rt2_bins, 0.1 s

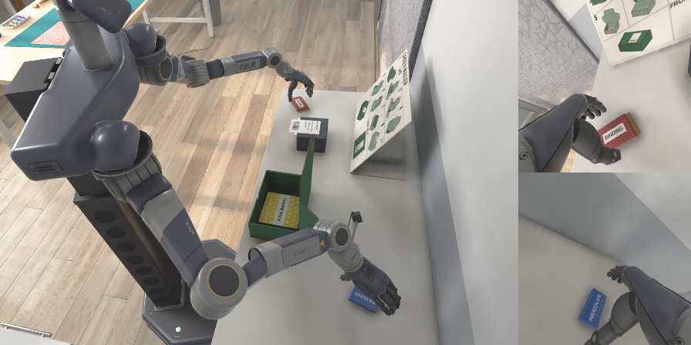R 592 -371 54, 0 0 -100, 79 -62 0, 96, tips 15 -22 117, 21 114 119, 4 115 120, -12 115 117, -28 109 99. L 580 509 50, 0 -1 -100, -98 -21 0, 74, tips 15 -3 125, 21 -91 126, 4 -92 125, -12 -92 121, -28 -93 108. Base. Camera 338 -734 973, 1 67 -74, 99 -11 -8

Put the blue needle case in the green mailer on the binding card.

0 128 128 122 128 128 128 0 128 128 128 128 125 129 128 124 129 128 125 129 128 126 129 128 128 122 128 128 128 57 128 128 128 128 128 128 128 128 128 128 128 128 128 128 128 128 128 128
